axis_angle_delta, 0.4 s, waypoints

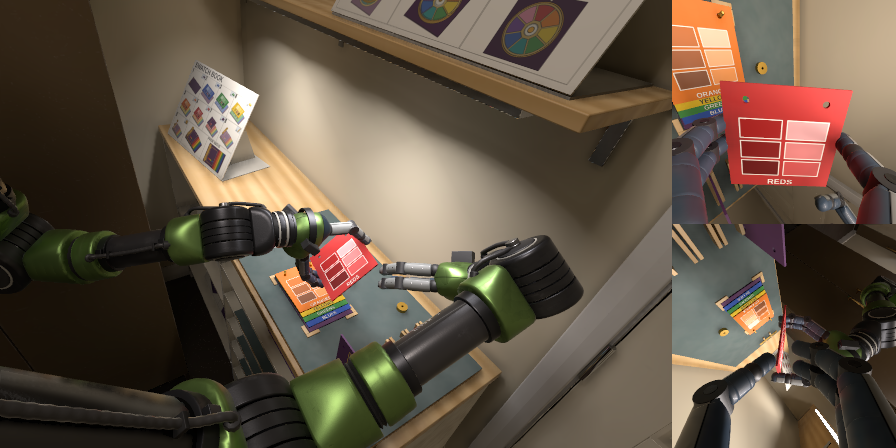R 591 -57 1100, -42 75 -51, -80 -3 60, 16, tips 0 -17 146, 12 16 147, -12 16 147. L 561 58 1056, 69 -5 -72, 71 -10 69, 103, tips 0 61 145, 12 -60 146, -12 -60 146. Camera 263 -350 1527, 44 66 -61, 87 -48 11

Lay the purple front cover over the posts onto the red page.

right position: -6.6 -9.6 -4.1; rotation: -0.16 -0.98 0.09 30.4; gripper: 1.6; thumb: 0.0 0.0 0.0; index: 0.0 0.0 0.0; middle: 0.0 0.0 0.0
left position: -1.1 4.9 -5.8; rotation: 0.00 0.97 0.22 30.0; gripper: 8.9; thumb: 0.0 -1.5 0.2; index: 0.0 1.1 0.1; middle: 0.0 1.2 0.1
